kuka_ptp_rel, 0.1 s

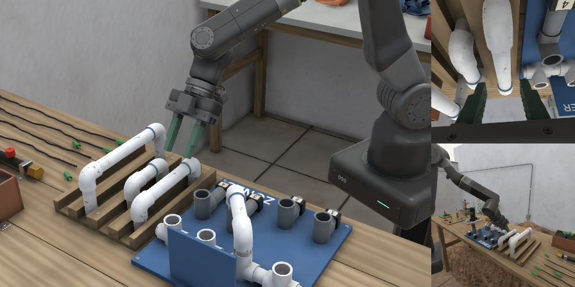R joints 26 32 88 44 40 -76, 574 -194 122, 58 21 -79, -35 94 0, 42. Torso joints 451. Camera 1078 638 729, -50 -69 -52, -81 59 -1

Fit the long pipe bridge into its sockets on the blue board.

PTP_REL {A1 -0.77, A2 1.38, A3 -0.41, A4 0.20, A5 -1.31, A6 0.18}
